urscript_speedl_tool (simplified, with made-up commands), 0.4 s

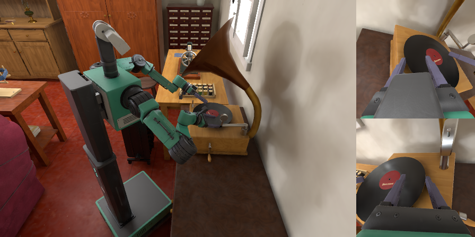R 216 742 911, 80 45 40, 26 33 -91, 55. L 180 737 1118, 79 45 -42, -19 -47 -86, 55. Camera 1657, 0 62 79, 100 0 0

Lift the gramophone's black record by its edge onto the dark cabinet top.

right: speedl(in_tool([0.019, -0.005, -0.009, 0.00, 0.00, 0.00]), a=5)
right: rq_move(83)
left: speedl(in_tool([0.016, 0.011, -0.009, 0.00, 0.00, 0.00]), a=5)
left: rq_move(83)
